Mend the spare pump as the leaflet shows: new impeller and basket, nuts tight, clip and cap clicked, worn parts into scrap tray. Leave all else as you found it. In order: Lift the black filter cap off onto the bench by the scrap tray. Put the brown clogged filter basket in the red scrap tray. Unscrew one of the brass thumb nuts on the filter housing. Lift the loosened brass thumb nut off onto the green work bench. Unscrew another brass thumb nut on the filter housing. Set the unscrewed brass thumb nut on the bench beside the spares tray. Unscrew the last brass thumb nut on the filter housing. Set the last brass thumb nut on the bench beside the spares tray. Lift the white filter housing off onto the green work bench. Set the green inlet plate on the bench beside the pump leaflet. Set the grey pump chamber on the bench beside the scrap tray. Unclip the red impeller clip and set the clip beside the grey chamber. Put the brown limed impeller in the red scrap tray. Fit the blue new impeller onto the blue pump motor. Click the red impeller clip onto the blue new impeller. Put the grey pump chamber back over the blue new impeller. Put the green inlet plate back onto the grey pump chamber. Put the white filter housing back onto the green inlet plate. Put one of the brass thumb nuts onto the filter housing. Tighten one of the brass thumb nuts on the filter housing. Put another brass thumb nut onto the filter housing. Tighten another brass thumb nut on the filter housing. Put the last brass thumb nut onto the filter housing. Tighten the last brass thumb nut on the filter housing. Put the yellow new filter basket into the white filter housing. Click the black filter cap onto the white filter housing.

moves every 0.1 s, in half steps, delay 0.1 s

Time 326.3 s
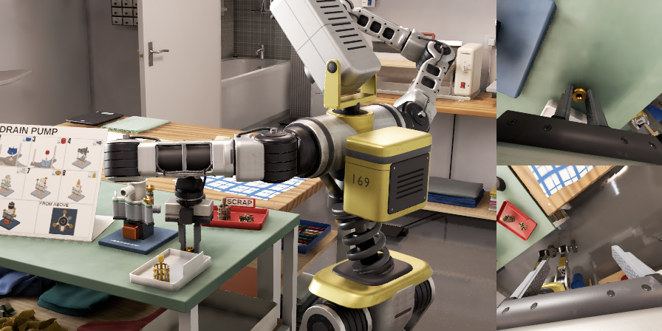C516 R564587762500600500574500567110e626564742 L465673671500600500599500486023e438597607

L500492500
L500476500
L500462500
L501452498
L497442501500484500500
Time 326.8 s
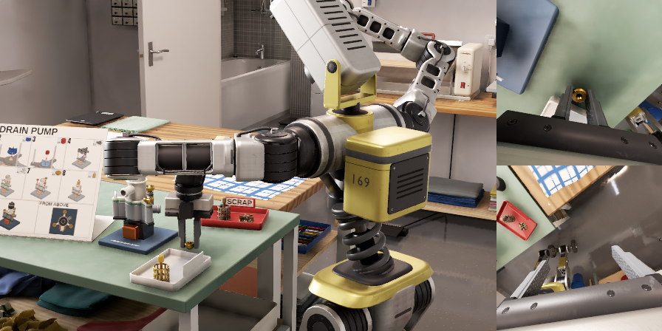C516 R564587762500600500574500567110e626564742 L465669671500600500599500486023e438595606

L491432505500456500500
L485420508500436500500e502462492
L482410509500430500500e504456493
L474410512500430500500
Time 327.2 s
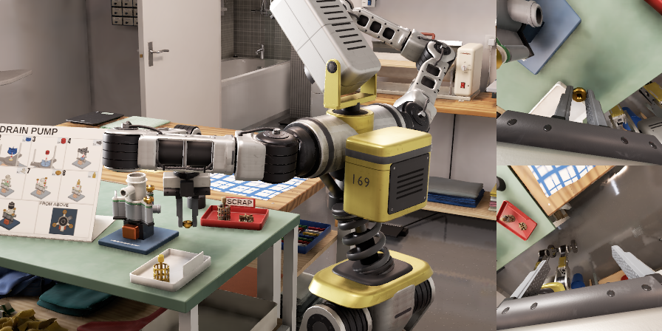C516 R564587762500600500574500567110e626565742 L463654671500600500599500514023e438589604

L463414517500430500500
L449422522498430499500
L440428526498430499500
L431442531500430500500
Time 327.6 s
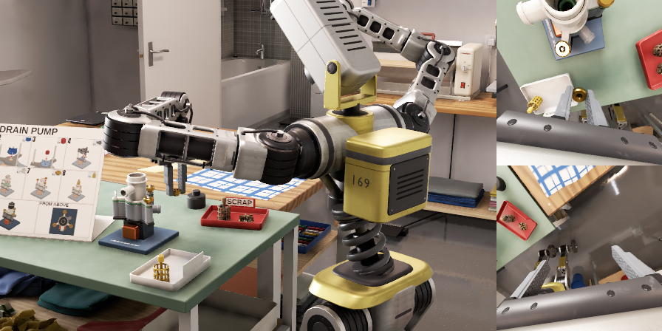C516 R564587762500600500574500567110e625565742 L455635675500600500577500563023e439582604

L422462537502430501500
L414480540499430502500
L411488541499430502500e506486543
L412490539499430502500
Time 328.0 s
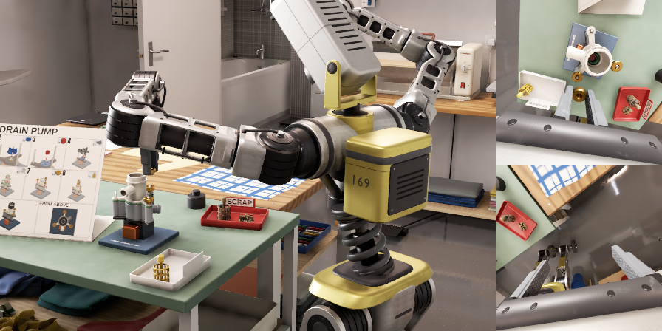C516 R564587762500600500574500567110e625565742 L438625683501600500534500594023e440578611

L414490538501430503500
L429500532501430503500
L448516524501430503500
L471520515499446502500
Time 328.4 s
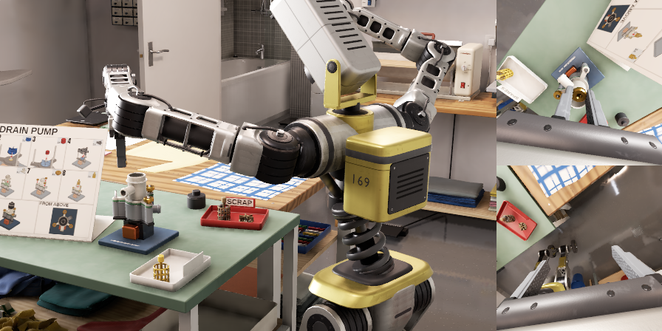C516 R564587762500600500574500567110e626565742 L422623690501600500487500599023e442577622

L488512505500474500500
hold
hold
hold
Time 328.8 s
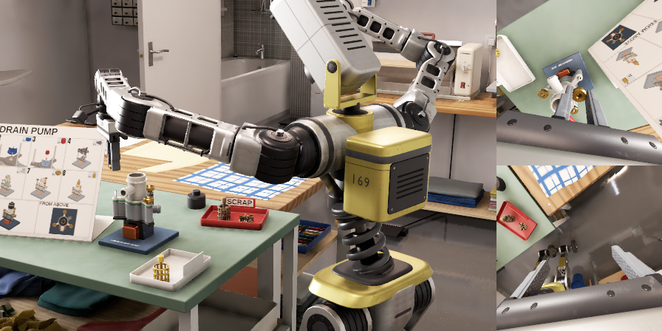C516 R564587762500600500574500567110e626565742 L416626692500600500457500590023e442578625

L501528498
L501556498499500502500
L499560497
L498548499
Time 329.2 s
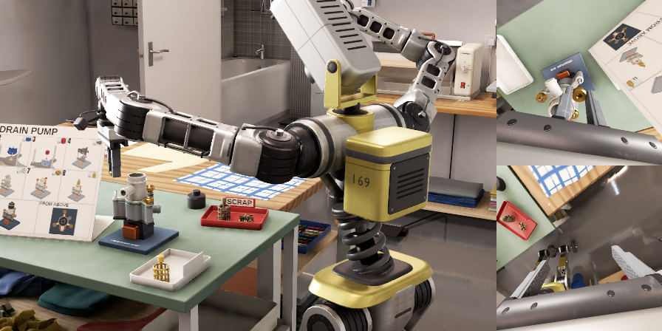C516 R564587762500600500574500567110e626565742 L416632692500600500457500590023e442581625

L500534500
L500522500
L500520500
L500520500
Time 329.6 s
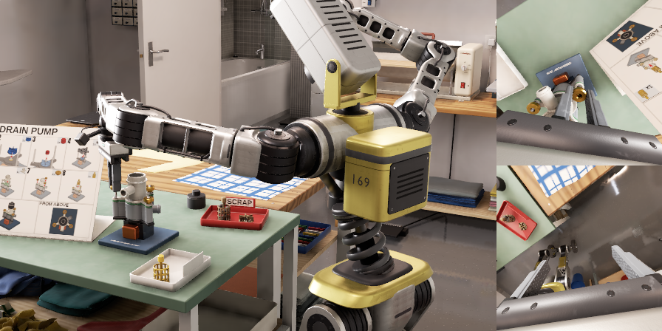C516 R564587762500600500574500567110e626564742 L416640692500600500457500590023e441584624

L500514500
hold
hold
hold
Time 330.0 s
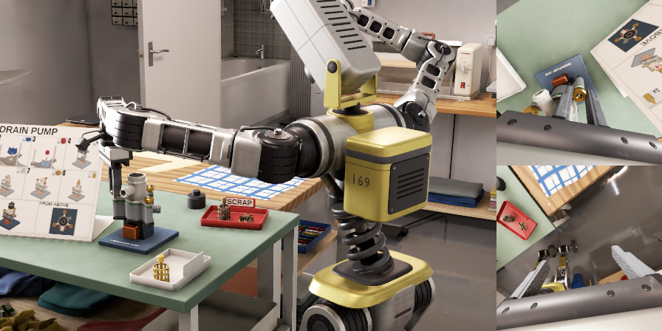C516 R564587762500600500574500567110e626564742 L416643692500600500457500590023e441585624

L500502500501544498500
L500502500503590495500
L500502500502606492500
L500502500504606493500
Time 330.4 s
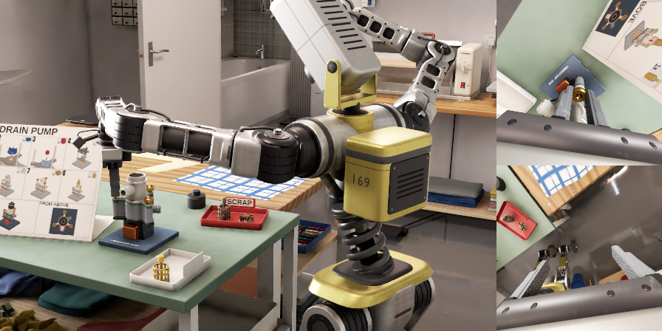C516 R564587762500600500574500567110e626565742 L416643692502600500499500600023e441586624

L499502502504606495500
L499502502505606498500e501498503
L500502500507606499500
L500502500507606499500
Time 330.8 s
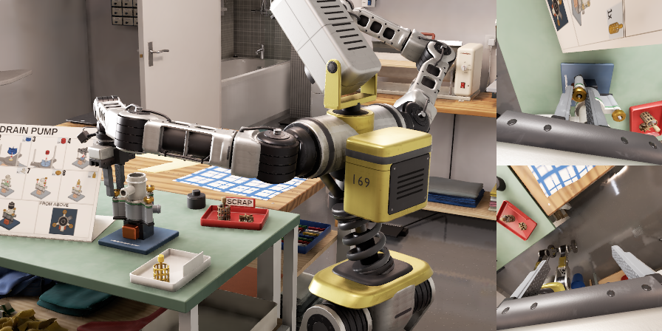C516 R564588762500600500574500567110e626565742 L416643692504600499571498570023e441587626

L500502500505606498500
L500502500506606496500
L500502500506606496500
L500502500506606496500
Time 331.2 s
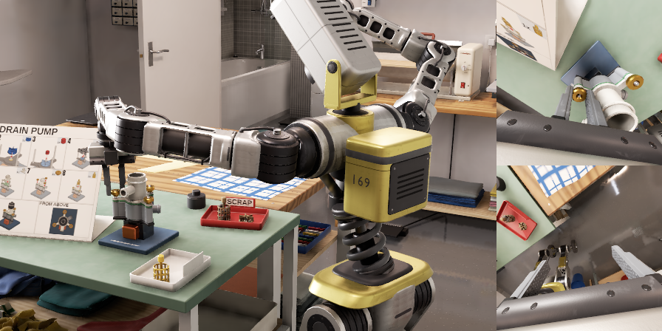C516 R564587762500600500574500567110e626565742 L417643692503600499600497498023e441588625

L500502500506606496500
L500502500505606498500
L500502500505606498500
L500502500504606497500
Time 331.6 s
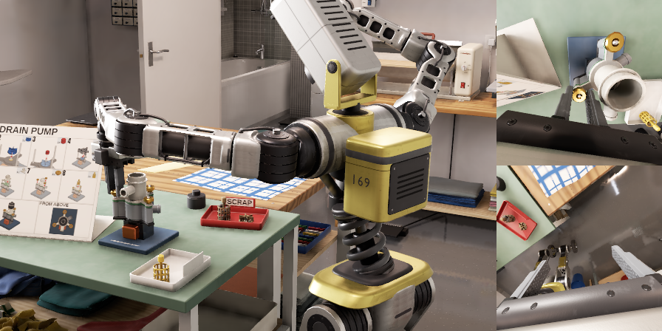C516 R564587762500600500574500567110e626565742 L417643692504600500568498427023e441589625

L498500499504606497500
L498500499504606500500e500496500
L498500499504606500500
L498500499505606498500
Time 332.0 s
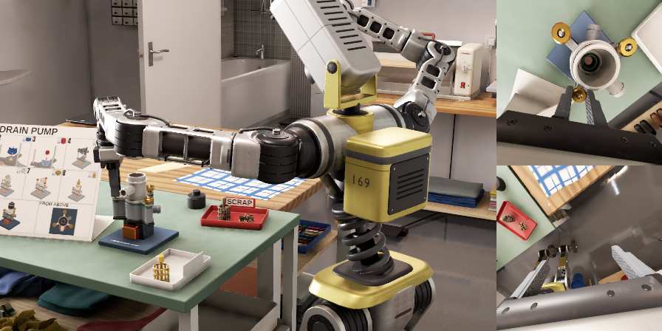C516 R564588762500600500574500567110e626565742 L417643692504600499494500400023e441589625

L498500499507606499500
L498500499507598499500
L498500499504562500500
L498500499503522499510
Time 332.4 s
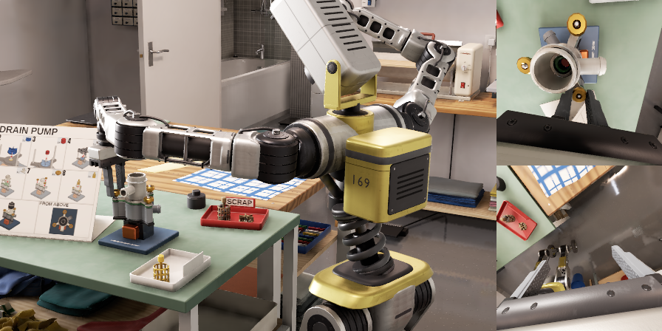C516 R564587762500600500574500567110e626565742 L417643692504600499429502430023e441590625

L500500500503502499508
L500500500
hold
L500500500500492500500
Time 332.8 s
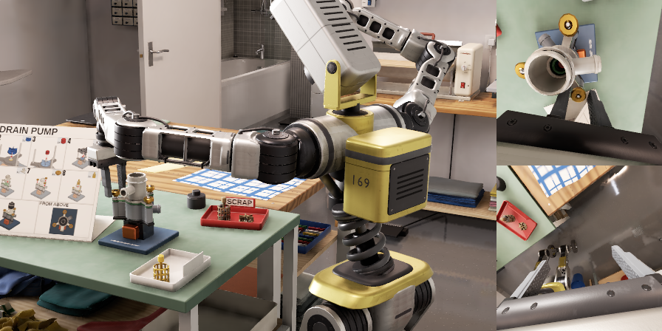C516 R564587762500600500574500567110e625565742 L416643692504600500426503433031e440590625

L499500502498452499500
L499498502496410500500
L500498500495392502500
L500496500495388502500
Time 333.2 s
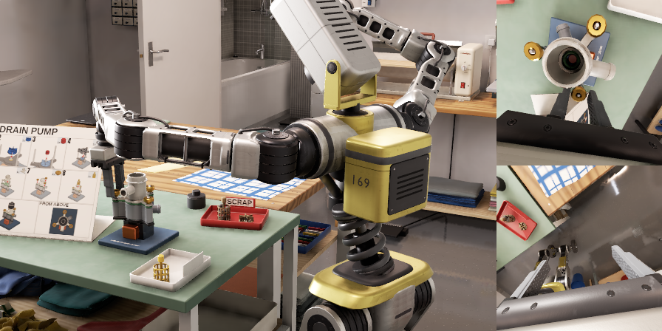C516 R564587762500600500574500567110e625565742 L416643692504600500464501407031e441590625

L500484500496386500500e501484503
L500472500496386500500
L502478501496388500500
L502492501496388500500
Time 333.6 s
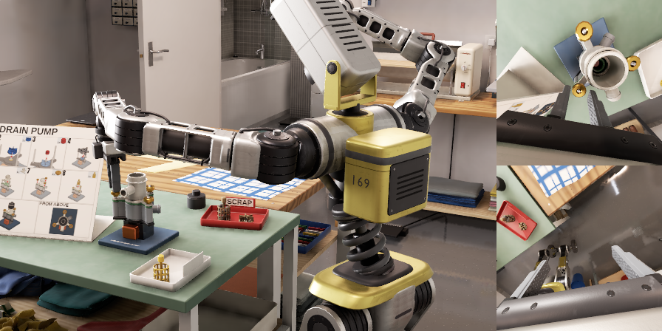C516 R564587762500600500574500567110e625565742 L416639692504600500547498412031e441587625

L497500501496388500500
L496500500496386500500
L497500501495386502500
L500500500495388502500
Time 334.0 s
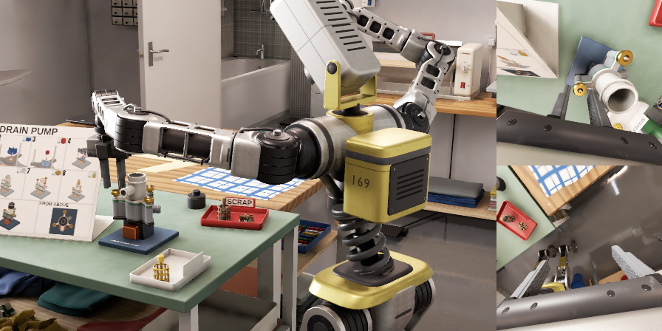C516 R564587762500600500574500567110e625565742 L416639692505600500597496477031e441587625

L503500499496388500500
L503500499496386500500e500488500
L502500501494386499500
L502502501494388499500
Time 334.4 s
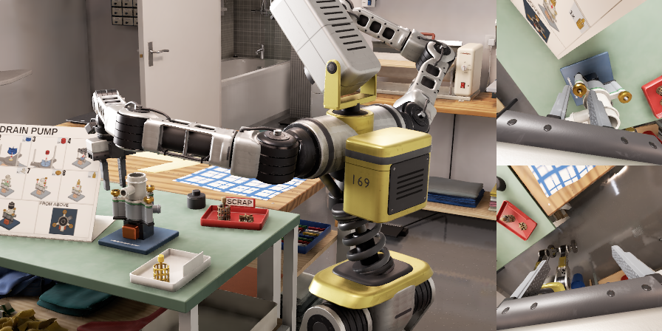C516 R564587762500600500574500567110e625565742 L416639692504600500581497559031e441585625

L500518500495388502500
L500528500495386502500
L501522498496386500500
L500508500496388500500
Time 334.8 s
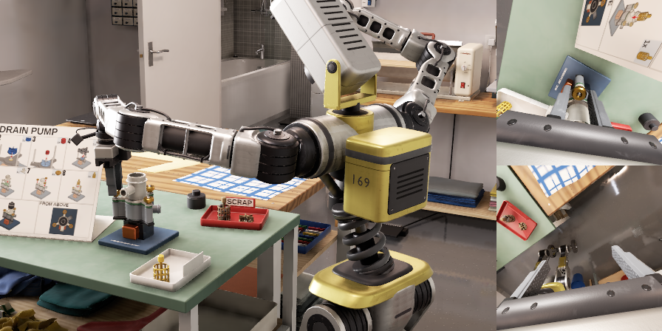C516 R564587762500600500574500567110e626565742 L416642692504600500509500600031e441586625

L500502500496388500500
L500500500496394500500
L500500500496434500500
hold
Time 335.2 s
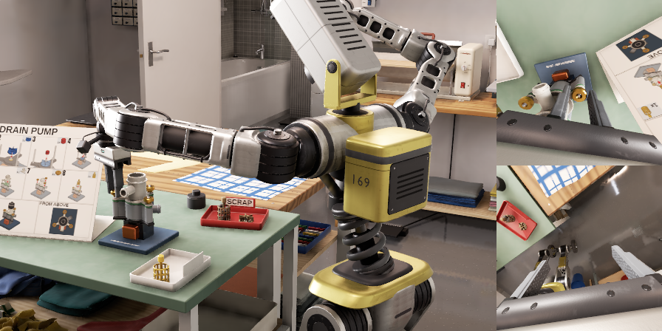C516 R564587762500600500574500567110e626565742 L416643692504600500436503577031e441586625

L500500500500496500500
hold
hold
L500498500500502500469
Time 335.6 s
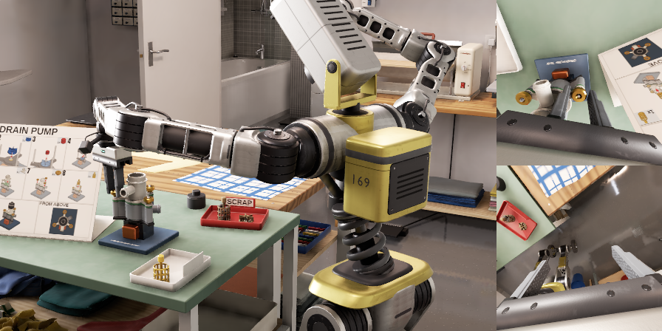C516 R564587762500600500574500567110e626565742 L416643692504600500432503573031e441585625

hold
hold
hold
L500500500500508500500
L500500500503546499500
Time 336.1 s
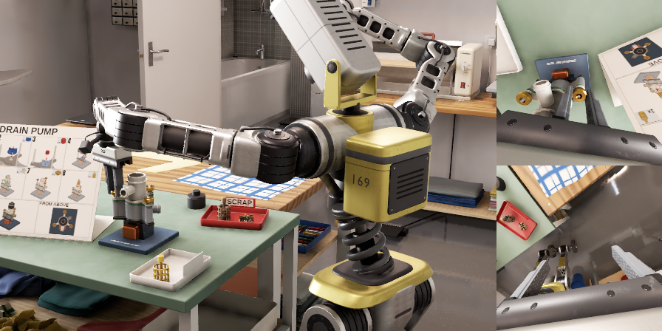C516 R564587762500600500574500567110e626565742 L416643692504600500433503574023e441585625

L500500500504590500500
L500500500504610500500e501498498
L500500500505612498500
L500500500505612498500
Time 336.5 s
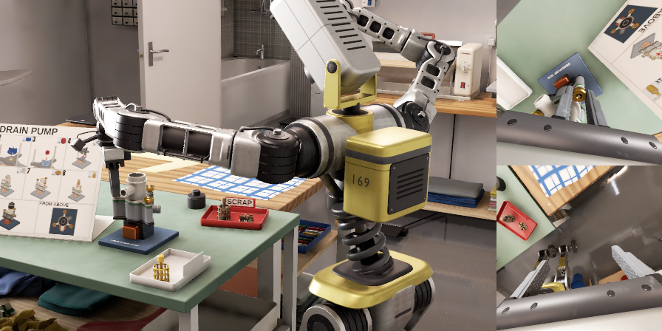C516 R564587762500600500574500567110e626564742 L416643692504600499483501598023e441586625

L500500500507614499500
L500500500507614499500
L500500500507612499500
L500500500508612497500
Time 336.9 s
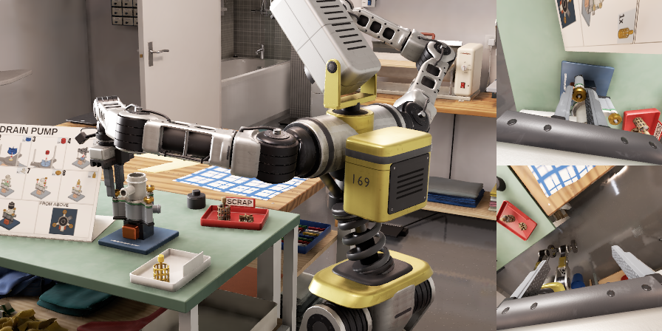C516 R564587762500600500574500567110e626565742 L416643692504600499563499578023e441587626

L500500500508614497500
L500500500508614497500
L500500500506612496500
L500500500506612496500
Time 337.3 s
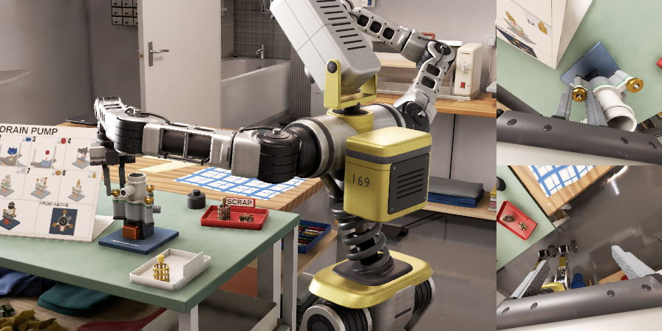C516 R564587762500600500574500567110e626565742 L417643692503600499600497503023e441588625

L498500499506614496500e500498500
L498500499506614496500
L498500499505612498500
L498500499504612500500
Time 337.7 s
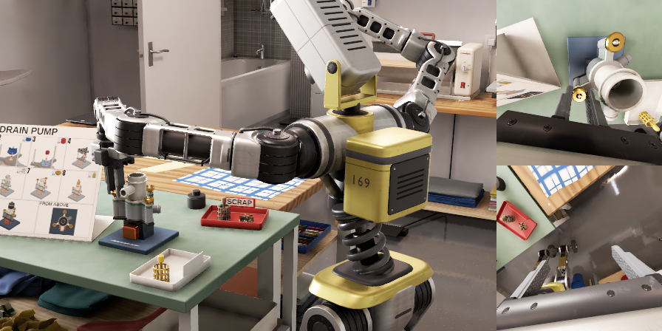C516 R564588762500600500574500567110e626565742 L417643692504600500568497427023e441588625

L498500499504614500500
L498500499504614500500
L498500499505612498500
L497500501507612499500
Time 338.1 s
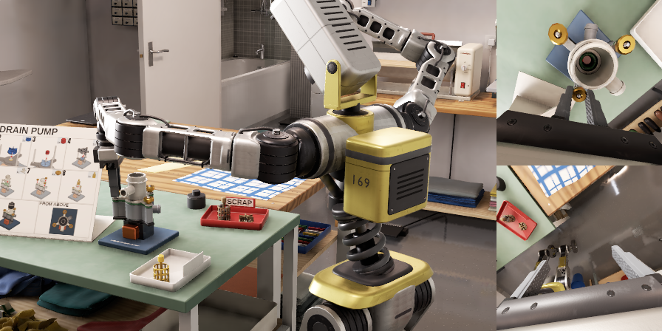C516 R564587762500600500574500567110e626565742 L417643692504600499489500401023e441589625

L497500501507606499500
L497500501504566500500
L499500502504524500510
L499500502503504499508
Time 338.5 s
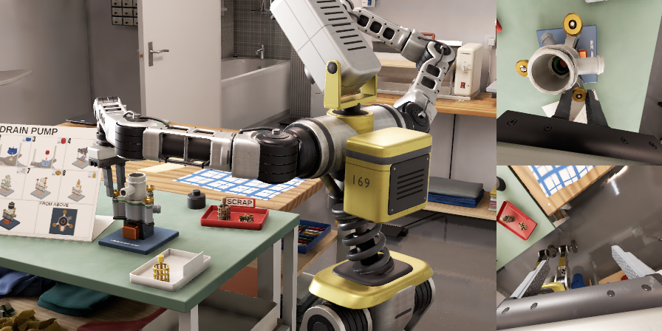C516 R564587762500600500574500567110e626565742 L417643692504600498427502431023e441590626

L500500500
hold
L500500500500492500500
L500500500500452500500
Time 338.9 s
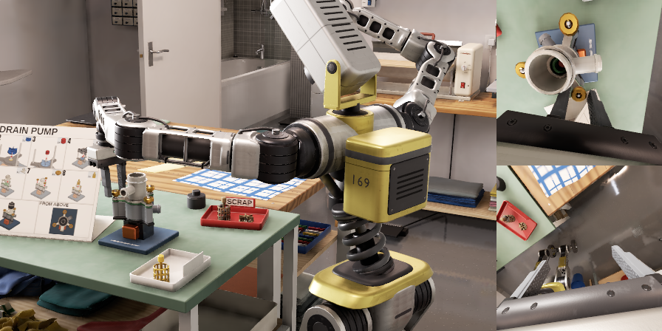C516 R564587762500600500574500567110e625565742 L416643692504600499426503433031e441590625

L500500500497410501500e499494497
L500500500496390500500
L500496500494388499500
L500484500494388499500
